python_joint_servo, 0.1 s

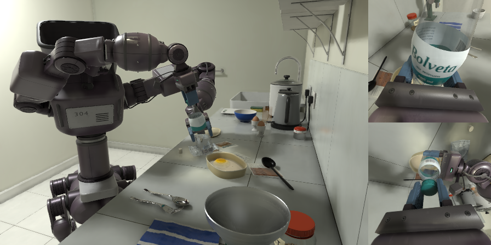R joints 158 9 -94 57 -49 70 172, 615 332 289, -1 31 -95, -99 10 4, 32. L joints -51 97 63 135 -22 -25 -83, 621 369 155, 92 -29 -28, -37 -88 -29, 60. Torso joints 88. Camera 1452 -59 449, -89 38 -26, 40 92 -2
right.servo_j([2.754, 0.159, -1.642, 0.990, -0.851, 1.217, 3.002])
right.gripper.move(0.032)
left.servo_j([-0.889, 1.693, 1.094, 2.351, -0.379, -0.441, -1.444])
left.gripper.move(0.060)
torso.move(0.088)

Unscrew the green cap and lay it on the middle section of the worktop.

right.servo_j([2.754, 0.159, -1.643, 0.991, -0.851, 1.216, 3.002])
right.gripper.move(0.025)
left.servo_j([-0.889, 1.693, 1.094, 2.352, -0.381, -0.443, -1.446])
left.gripper.move(0.057)
